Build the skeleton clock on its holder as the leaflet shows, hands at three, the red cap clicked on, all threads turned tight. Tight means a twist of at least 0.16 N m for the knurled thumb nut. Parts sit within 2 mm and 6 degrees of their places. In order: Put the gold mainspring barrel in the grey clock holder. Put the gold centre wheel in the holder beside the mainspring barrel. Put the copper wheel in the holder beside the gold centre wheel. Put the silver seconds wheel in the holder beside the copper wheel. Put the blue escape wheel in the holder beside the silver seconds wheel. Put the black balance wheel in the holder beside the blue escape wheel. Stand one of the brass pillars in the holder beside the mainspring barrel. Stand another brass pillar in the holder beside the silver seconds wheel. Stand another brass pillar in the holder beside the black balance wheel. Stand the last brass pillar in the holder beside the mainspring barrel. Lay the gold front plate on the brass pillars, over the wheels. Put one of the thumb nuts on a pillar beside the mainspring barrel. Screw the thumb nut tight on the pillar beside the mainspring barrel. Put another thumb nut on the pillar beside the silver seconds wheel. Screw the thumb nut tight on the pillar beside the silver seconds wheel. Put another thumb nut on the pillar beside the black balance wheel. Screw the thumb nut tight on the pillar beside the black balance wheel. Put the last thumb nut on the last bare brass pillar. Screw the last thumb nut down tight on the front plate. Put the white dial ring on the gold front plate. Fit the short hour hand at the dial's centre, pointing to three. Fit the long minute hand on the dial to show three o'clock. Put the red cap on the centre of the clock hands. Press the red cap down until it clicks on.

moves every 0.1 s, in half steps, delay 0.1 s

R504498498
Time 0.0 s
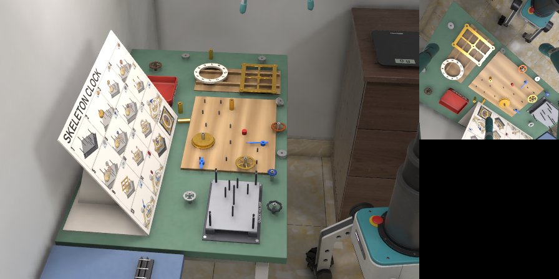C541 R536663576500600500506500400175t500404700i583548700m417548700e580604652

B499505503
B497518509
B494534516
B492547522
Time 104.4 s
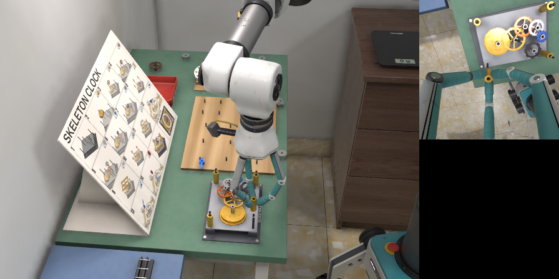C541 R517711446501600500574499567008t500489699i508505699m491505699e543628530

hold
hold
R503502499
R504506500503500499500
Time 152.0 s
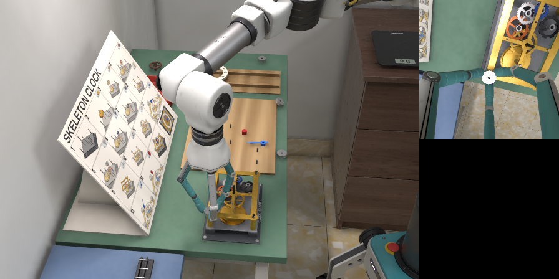C541 R494720448500600500589500454019t500485699i514508699m487508698e545638522

R503498499502646501500t500518494i479487491m518484492
R503498499502646501500t500513496i485490494m512488495
R503498499502644501500i486490494
R503498499500644500500t500512496m511488495
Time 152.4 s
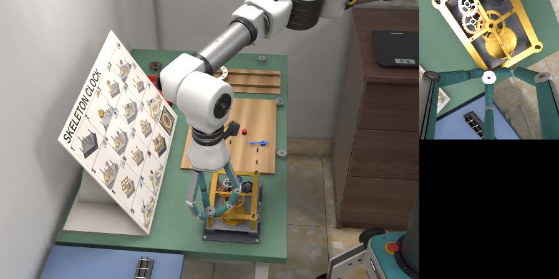C541 R494720448500600500527500404019t500484699i513508699m486508698e545638521

R503498499500638500500
R503498499500600500500
R503498499500556500500
hold
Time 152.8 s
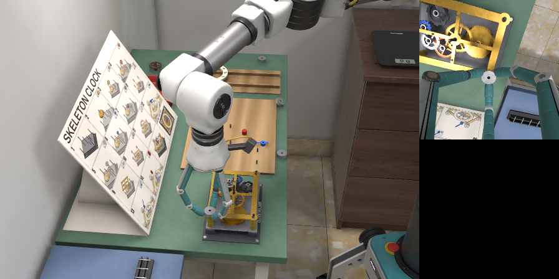C541 R494720448500600500459500409019t500484699i513508698m486508698e545637521

R503498499500506500500
Rt500513495m513488494
hold
R503498499500496500500t500507498i493495497m506494497
R503498499500492500500t500500501i499500500m500500501
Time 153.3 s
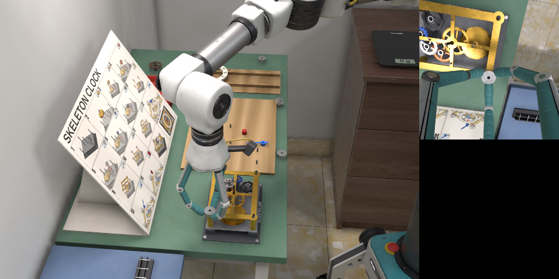C541 R494720448500600500454500411019t500484698i513508698m486507698e545637521

R503498502500466500500t500499500i501501500m499501500
R503498502500430500500t500499500i501501500m499501500
R502498501500396500500t500498500i502500500m498501500
R503498499500376500500t500497500i502500500m498501500
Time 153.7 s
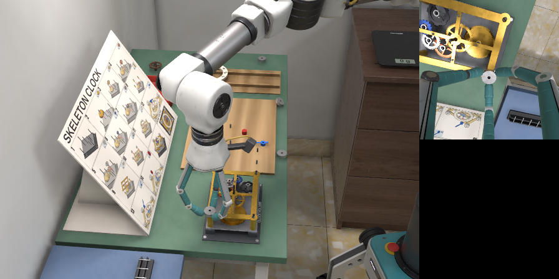C541 R494720448500600500468500405023t500482699i515510699m485508699e545638522

R503498499500370500500t500497500i502500500m498501500
R504498498500366500500
R503498499499366502500t500498500i502501500m498501500
R503498499499366502500i502501500
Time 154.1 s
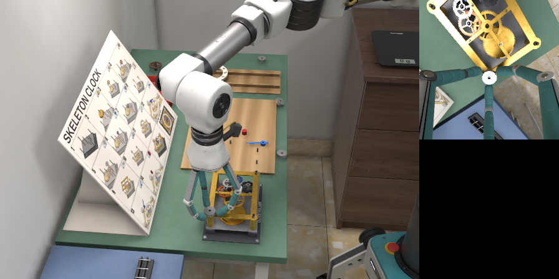C541 R494720448500600500538500407028t500479699i517510699m483510699e545638522

R503498499500366500500m498501500
R503498499500366500500
R504498498500366500500
R504498498500368500500
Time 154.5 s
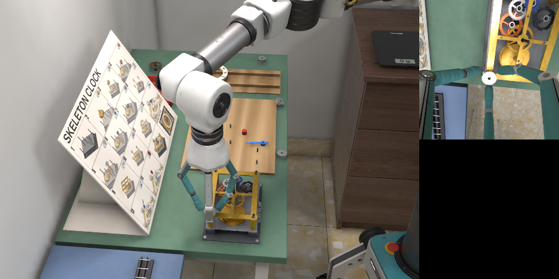C541 R494720448500600500591500458032t500478699i519511699m481511699e545639522

R503498499500368500500e504498490
R503498499500368500500m500501501
R503496499499366502500
R503496499499366502500
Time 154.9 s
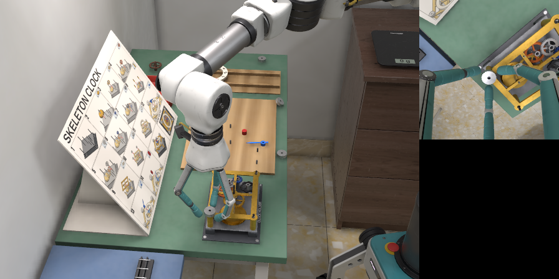C541 R494720448501600500595499531032t500478699i519511699m480511699e545638521

R503498499500366500500
R503498499500366500500
R504498498500366500500
R503498499500366500500
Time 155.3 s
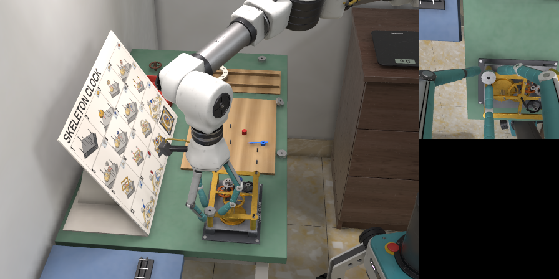C541 R494720448500600500548500588032t500478699i519511699m480512700e545638521

R503498499500390500500
R503498499500430500500
hold
R503498499500490500500
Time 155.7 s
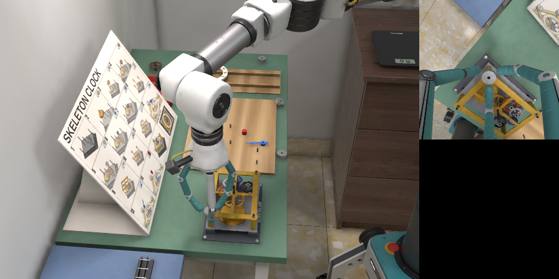C541 R494720448500600500486500599032t500478699i519511699m480512700e545639521

hold
hold
R504498498500502500500t500502501i499499501m503498500
R503498499500504500500t500504501i497498501m505497500
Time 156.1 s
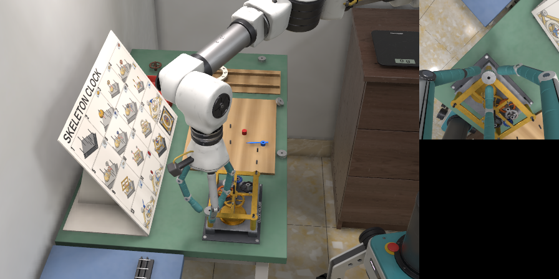C541 R494720448500600500482500598032t500478699i519511699m480512700e545639521

R503496499500508500500t500504500i496498500
R503496499502510501500t500505500i495497500m504497500
R503496499502516501500t500508498i491495497m509494497
R503498499502526501500t500514495i483490493m518489492
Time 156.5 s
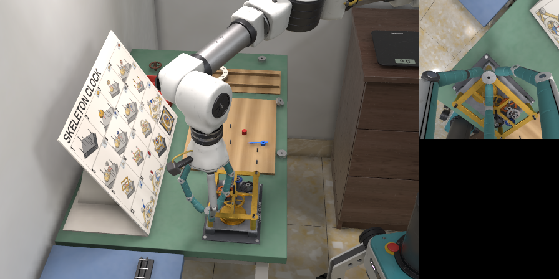C541 R494720448500600500486500599022t500483700i515508700m485509700e545639521

R503498499500562500500t500512495i486492494m516491493
R503498499499598502500t500509497i489494496m512493495
R502496501499628502500
R502496501502640501500t500509497i487493495m513492495
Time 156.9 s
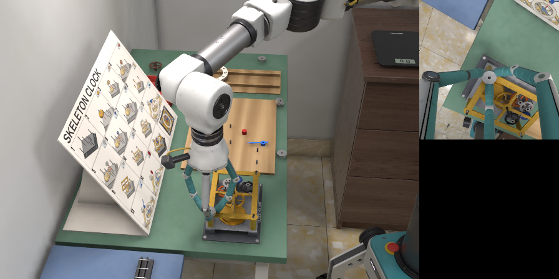C541 R494720448500600500522500598019t500484699i514508699m486508699e545639521

R502496501500646500500t500510497i486493495
R503498499500646500500
R503498499500646500500t500511497m514492495
R503498499502646501500
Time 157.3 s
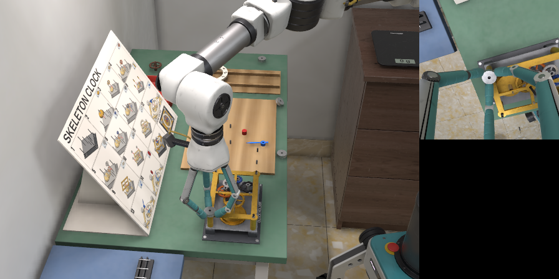C541 R494720448500600500586500552019t500484699i514507699m486508699e545639522

R503496499502646501500
R503496499502646501500
R503498499500646500500
R503498499500646500500t500509497i486494495m513492495
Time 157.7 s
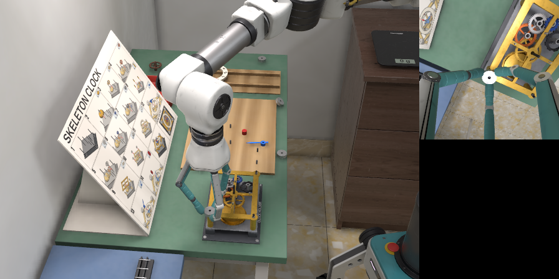C541 R494720448500600500596500473019t500485699i514508699m486509699e545638521

R504498500500646500500
R504498500500646500500i487494495m512492495
R503498499500646500500t500508498i488495496m510493496
R503498499500646500500m511493496
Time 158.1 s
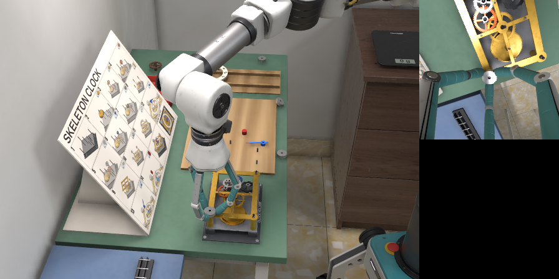C541 R494720448500600500545500411019t500484699i514508699m486508699e545638522

R503498499502646501500i488494496
R503498499502638501500t500508497
R503498499500600500500
R503498499500556500500i489495496m510494497
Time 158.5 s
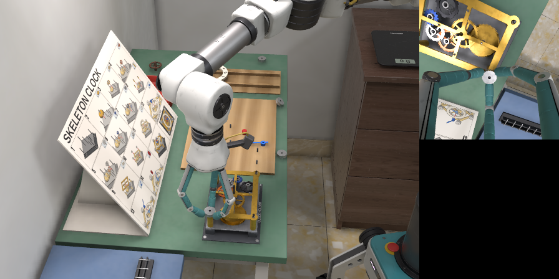C541 R494720448500600500468500405019t500484699i514508699m486508699e545638521

hold
Rt500509497i486494495m512493495
Rt500510497i485493494m513492495
hold
R504496498500496500500t500505499i493497498m506496498
R504496498500492500500t500499500i500500501m500500501
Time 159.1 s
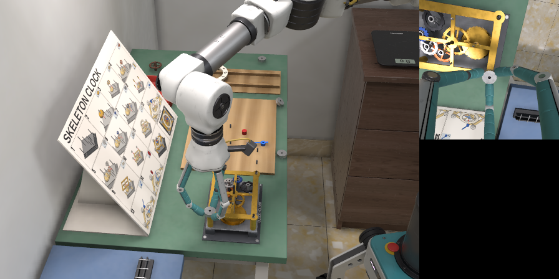C541 R494720448500600500454500411019t500484699i514508699m487508699e545638521

R504496498500466500500i501501500m499501500
R504496498500428500500t500499500i501501500m499501500
R504498498500392500500t500498499i502501499m499501499
R504498498500372500500t500497500i503501500m498501500
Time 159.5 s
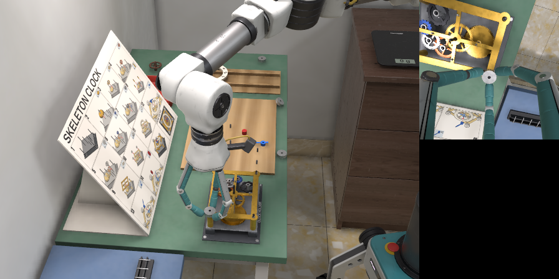C541 R494720448500600500468500405023t500482699i516509699m485509700e545638521

R503498499500364500500t500497500i503501500m497502500
R503498499499362502500i502502500m496502500
R503498499499362502500t500498500i502501500
R503498499500362500500i501501500
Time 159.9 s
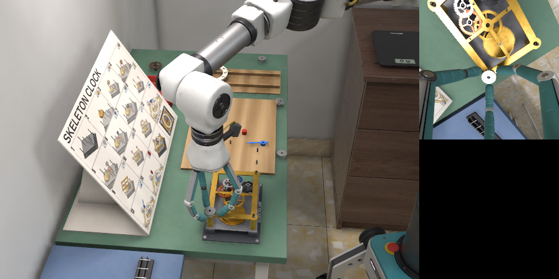C541 R494720448500600500540500408029t500479699i519510699m482511700e545638521

R503498499500362500500
R503498499500362500500t500499501
R503498499500362500500
R503498499500362500500
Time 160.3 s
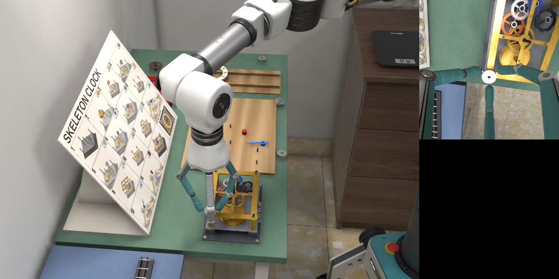C541 R494720448501600500593499463032t500478699i519511699m480512699e545639521

R503498499500362500500
R504498498500362500500
R503498499500362500500
R503498499499362502500
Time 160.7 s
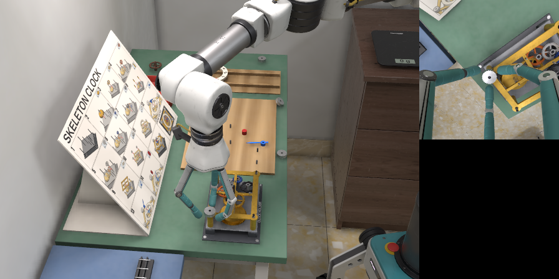C541 R494720448501600500592499538033t500477700i519511699m480512699e545639521

R503498499499362502500
R503498499500362500500
R503498499500362500500
R504498498500362500500
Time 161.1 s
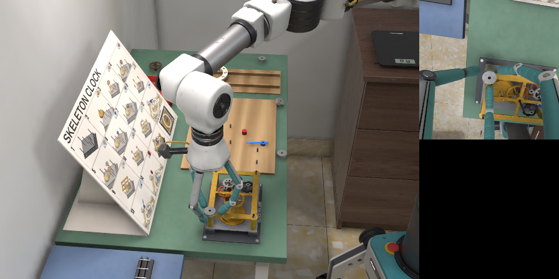C541 R494720448500600500539500592033t500477700i519511699m480512699e545640522

R503498499500362500500
R503498499500362500500
R503498499500362500500e503498495
R503498499500360500500
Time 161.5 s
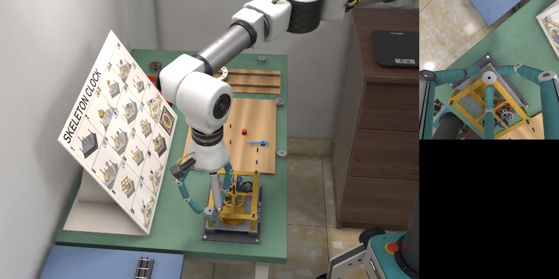C541 R494720448500600500463500593033t500477700i519511699m480512699e545640521

R503496499500360500500
R503498499500362500500
R503498499500362500500
R503498499500362500500
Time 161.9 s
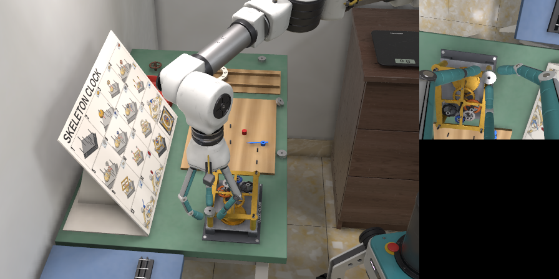C541 R494720448500600500408500540033t500477700i519511699m480512699e545639521

R504498500500384500500
R503498499500426500500
R503498499
hold
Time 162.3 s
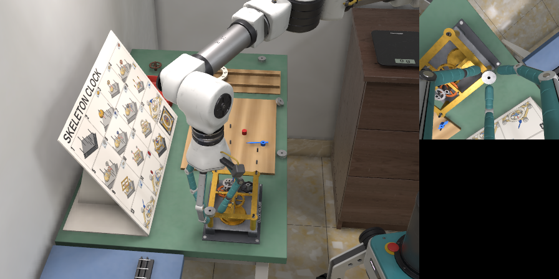C541 R494720448500600500403500475033t500477700i519511699m480512699e545640522

hold
hold
R501498498500502500500t500504500i498499500m502498500
R499498497500504500500t500506500i496498500m504497500
R497498498500506500500t500506500
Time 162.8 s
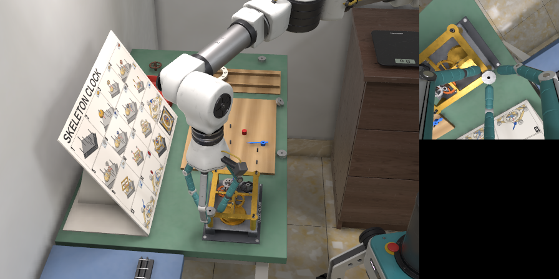C541 R494720448500600500404500471032t500478700i519511699m481511699e545640522

R497498498500506500500t500501499i496498500m504498500
R497498498500508500500t500503499i499500500m501500500
R498498499500508500500t500510497i492495497m508495497
R501498498502512501500t500520494i481489492m519489492
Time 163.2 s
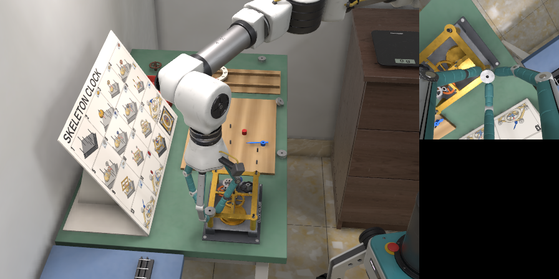C541 R493720448500600500403500474024t500479700i515509699m485509699e545640521

R501498498502520501500t500530488i470483485m530482485
R500496500502554501500t500531488i470482485m530482485
R501496503500592500500t500529489i473482486m527482486
R500496504499622502500
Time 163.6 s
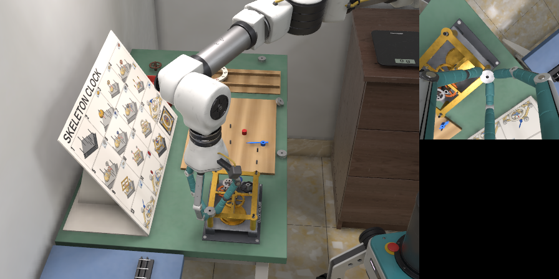C541 R493720448501600501401501485017t500482699i510508698m489508698e546640520

R501496506499636502500i475482487m525481487
R502496504501640503500t500528489m524481487
R504496505502640501500m523481487
R505496503500642500500
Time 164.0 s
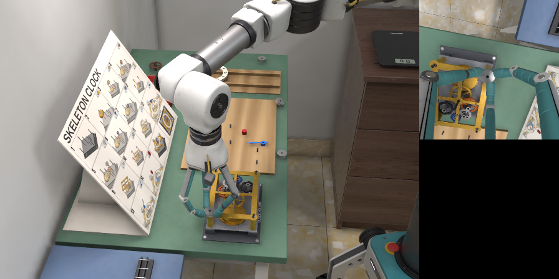C541 R493720449501600500415500552017t500482699i511507698m490508698e545640521

R507496504500642500500
R507496504499640502500
R508496502502640501500i474482487m524480487
R509496501502640501500
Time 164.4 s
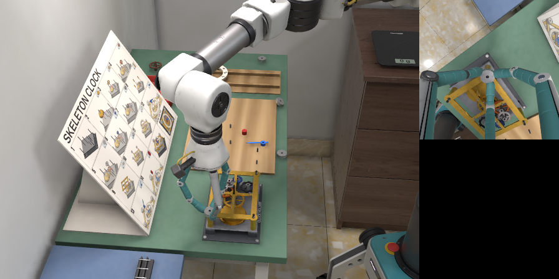C541 R494720449501600499477501597017t500482699i511508698m490508698e545639523

R509496501502638501500
R507496500502624501500m523479487
R507496500500602500500
R506496499500568500500m521478487
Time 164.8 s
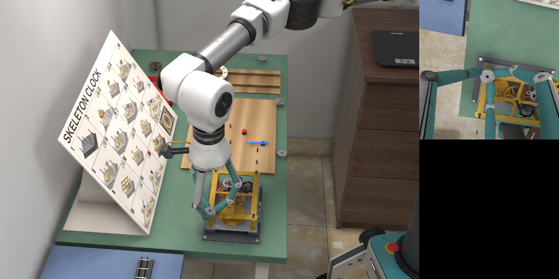C541 R495720449500600500551500586017t500481699i512507698m491508698e544639524

R504496500
hold
hold
Ri471484486m520476487
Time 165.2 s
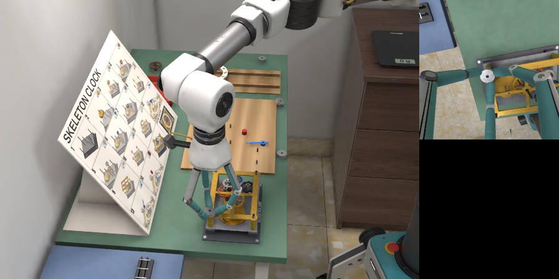C541 R495720449500600499574500567017t500481699i513506698m491508698e544639524

hold
R503496502500508500500
R504496500500518500500
R504496500500528500500t500530489m520475487
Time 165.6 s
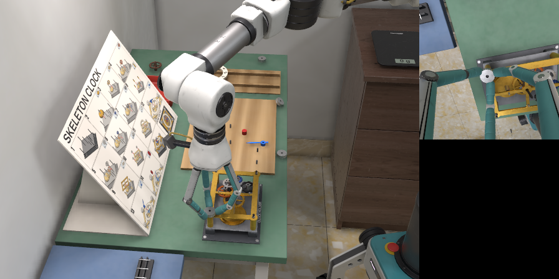C541 R495720449500600499574500567017t500481699i512506698m491508698e544639524

R504496500500534500500
R504496500500532500500
Rm519474487
hold
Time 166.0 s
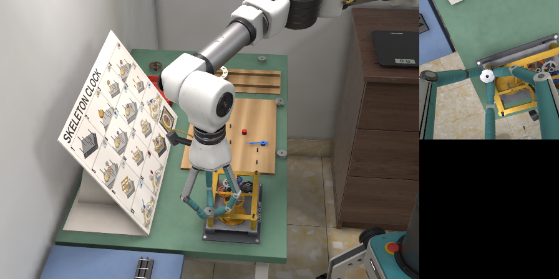C541 R495720449500600499584500554017t500481699i513506698m491508698e544639524

hold
Rt501529489i471486486m518474487
hold
R504496500502504501500
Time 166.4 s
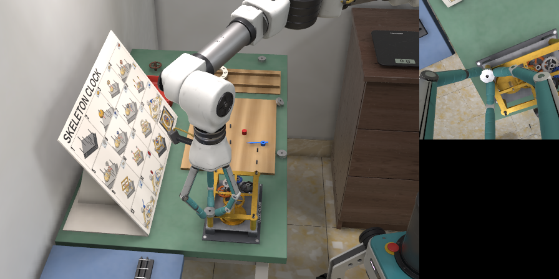C541 R495720448500600499586500551017t500481699i513506698m491508698e544639524

R504496500502512501500t501530489i471485486m518473487
R504496500500524500500
R504496500500532500500
R504496500500536500500
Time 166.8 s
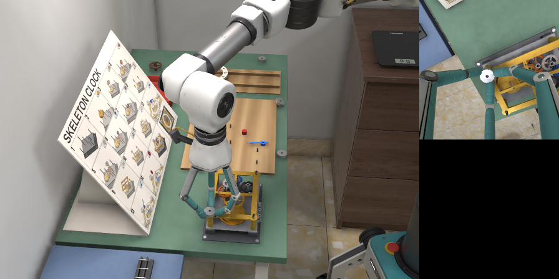C541 R495720448500600500589501546017t500481699i512506698m491507698e544639524

R504496500501526498500t501530489m517472487
R504496500501516498500
hold
R504496500t501530488i470487486
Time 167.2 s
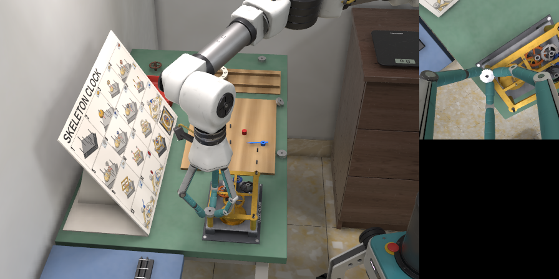C541 R495720448500600500595500532018t500481699i512506698m490507698e544639524

hold
Rt501530488m516471487
Rt501516495i485493494m510488495
Rt500501500i500499500m501500500
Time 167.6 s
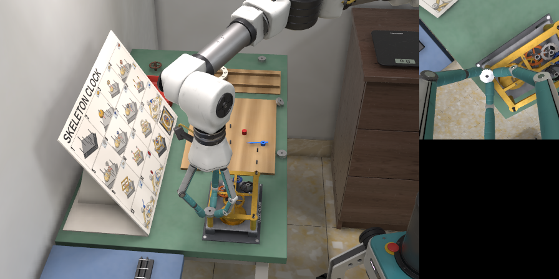C541 R495720448500600500595500532018t500480699i512506698m490507698e544639523

Rt500499500i501500500m499501500
Rt500499500i501501500m498500500
Rt500499500i501501500m498500500
Rt500499500i502502500m498501500
Rt500496499i506504500m492503500
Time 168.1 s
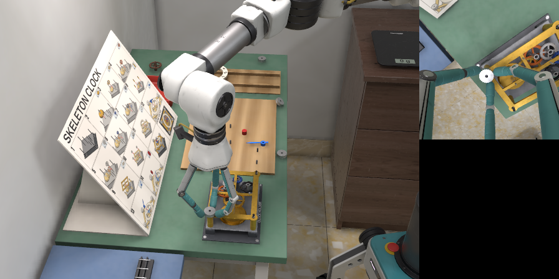C541 R495720449500600500595500531023t500477700i514507698m488509698e544639523

Rt500495500i506505501m492503501
Rt500497500m493502501
Rt500501500i502502501
R503492499
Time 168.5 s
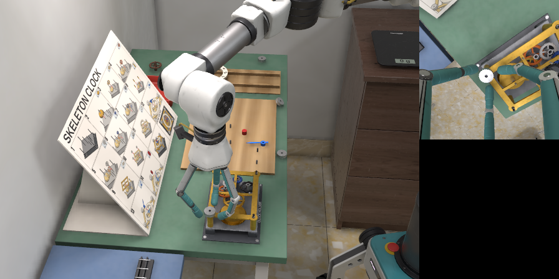C541 R495720449500600500595500531037t500472700i520512699m480512699e544639523

R503480499t500502500m499501500
R505464510e497476512
R511448532500496500500
R517448567500494500500
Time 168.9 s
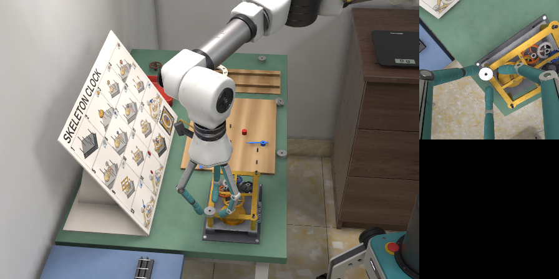C541 R496717449500600500595500531037t500475699i521512699m479513699e544637524

R527460606500490500500
R534480636500488500500i501501500
R538498652500486500500
R539510658500486500500
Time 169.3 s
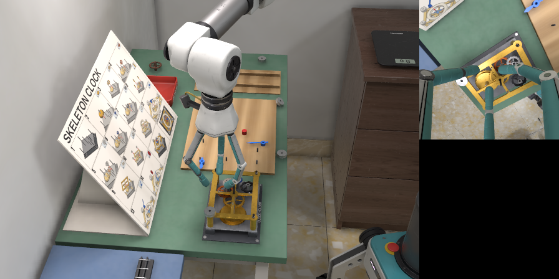C541 R499711466500600499593501536037t500475699i521512699m479513699e541630542

R539516658501486498500
R540516656501486498500
R540516656501486498500e532498651
R540516656501486498500
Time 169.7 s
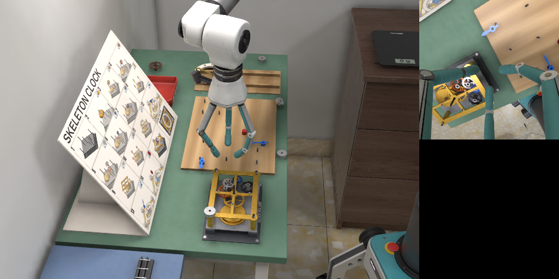C541 R505714492499600499590501544038t500475699i522513700m479513699e542629570

R540516656501486498500
R540518656501486498500
R537518657501486498500
R537516657501486498500
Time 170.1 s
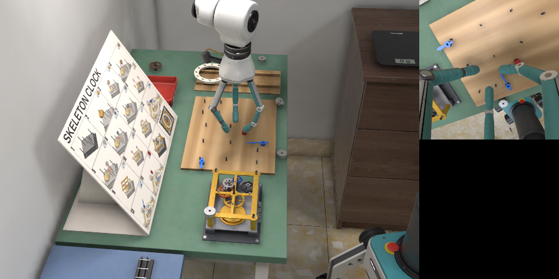C541 R511717518499600499586501551038t500475699i522513700m479513699e549629595

R537516657503486499500
R540516656503486499500e592514618
R540518656503486499500e599512610
R540516656501486498500
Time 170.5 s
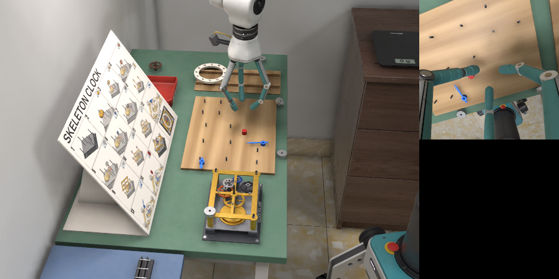C541 R517720544500600499582501557038t500475699i522513700m479513699e563632616

R539516655501486498500
R539518655501486498500
R539518655500486500500
R539516658500486500500
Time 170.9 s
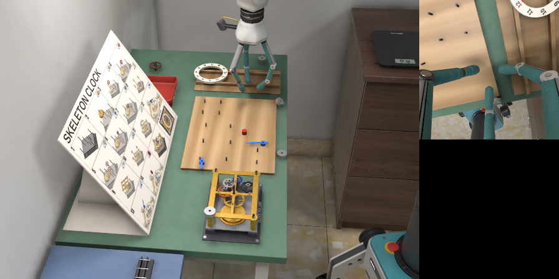C541 R523723570500600499577500564038t500475699i522513700m479513699e581635633

R539516658502486501500
R539516655503486499500
R538516652503486499500
R535514641501488498500
